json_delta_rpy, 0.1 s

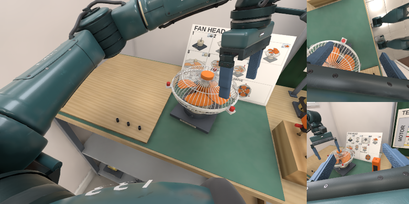R 336 -330 1255, 86 50 -7, 50 -86 8, 110. L 435 -50 1136, -12 -22 -97, -87 49 0, 110. Base. Head 23 45. Camera 105 32 1341, 66 28 -70, 39 -92 0

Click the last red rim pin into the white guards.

{"done": true}
